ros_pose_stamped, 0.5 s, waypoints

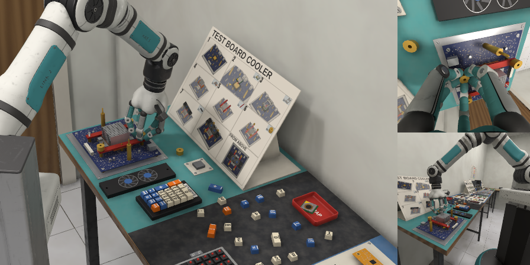R 575 -243 50, -5 20 -98, 52 84 15, 15, tips 0 -16 146, 15 -6 146, 10 13 146, -8 13 145, -14 -4 146. Base. Camera -953 -409 1085, 83 1 -56, 3 -100 4
pose: {position: {x: 0.5754, y: -0.2427, z: 0.0502}, orientation: {x: -0.264, y: -0.959, z: -0.093, w: 0.050}}
gripper: {position: 0.0154}
thumb: {thumb_x: 0.0000, thumb_y: -0.0155, thumb_z: 0.1456}
index: {index_x: 0.0152, index_y: -0.0060, index_z: 0.1460}
middle: {middle_x: 0.0102, middle_y: 0.0128, middle_z: 0.1464}
ring: {ring_x: -0.0082, ring_y: 0.0127, ring_z: 0.1454}
little: {little_x: -0.0145, little_y: -0.0036, little_z: 0.1460}
base: {forward: 0.0000, left: 0.0000, turn_left: 0.000}

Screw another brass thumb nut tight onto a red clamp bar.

pose: {position: {x: 0.5758, y: -0.2427, z: 0.0507}, orientation: {x: -0.713, y: -0.693, z: -0.054, w: 0.090}}
gripper: {position: 0.0003}
thumb: {thumb_x: 0.0000, thumb_y: -0.0050, thumb_z: 0.1398}
index: {index_x: -0.0012, index_y: 0.0016, index_z: 0.1351}
middle: {middle_x: -0.0018, middle_y: -0.0023, middle_z: 0.1354}
ring: {ring_x: -0.0006, ring_y: -0.0007, ring_z: 0.1367}
little: {little_x: 0.0031, little_y: -0.0012, little_z: 0.1360}
base: {forward: -0.0001, left: 0.0001, turn_left: 0.000}
